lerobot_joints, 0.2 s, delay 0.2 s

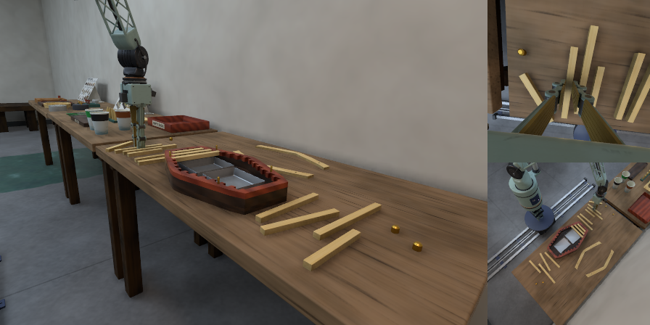R joints -31 51 101 0 28 30, 712 407 31, 0 0 -100, 1 -100 0, 17. Torso joints 144. Camera 273 -741 307, 64 71 -29, 75 -66 4
{"j1.pos": -30.9, "j2.pos": 51.2, "j3.pos": 100.9, "j4.pos": 0.0, "j5.pos": 28.0, "j6.pos": 30.4, "grip.pos": 10, "t1.pos": 144.3}

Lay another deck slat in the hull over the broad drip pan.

{"j1.pos": -30.9, "j2.pos": 50.6, "j3.pos": 101.0, "j4.pos": 0.0, "j5.pos": 28.4, "j6.pos": 30.4, "grip.pos": 0, "t1.pos": 144.2}
